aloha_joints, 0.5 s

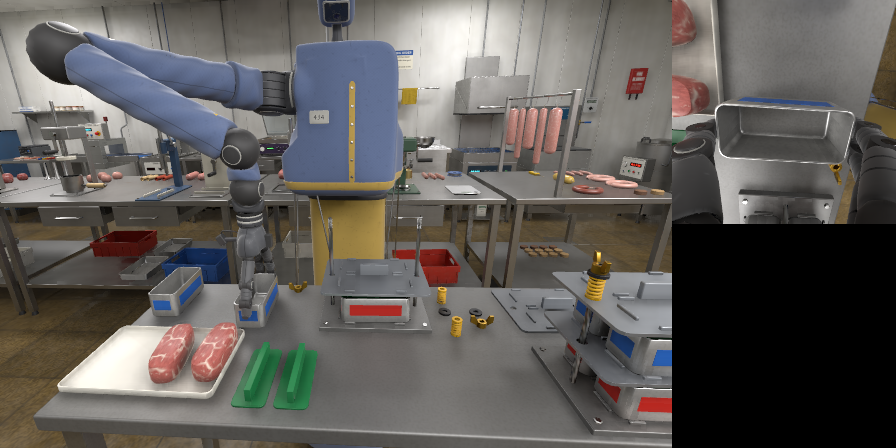R joints 101 34 -125 130 -62 -11 -5, 534 -156 58, 1 0 -100, -100 -9 -1, 152, tips 0 -91 176, 15 91 177, -15 91 177. Torso joints 797. Base. Camera 1257 167 485, -94 -15 -31, -15 99 -2
[1.762, 0.597, -2.185, 2.268, -1.082, -0.197, -0.083, 1.00, 0.000, -0.091, 0.176, 0.015, 0.091, 0.177, -0.015, 0.091, 0.177, 0.797, 0.000, 0.000, 0.000]

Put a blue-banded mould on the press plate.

[1.763, 0.597, -2.184, 2.268, -1.082, -0.198, -0.083, 0.94, 0.000, -0.070, 0.183, 0.015, 0.073, 0.183, -0.015, 0.073, 0.183, 0.797, 0.000, 0.000, 0.000]
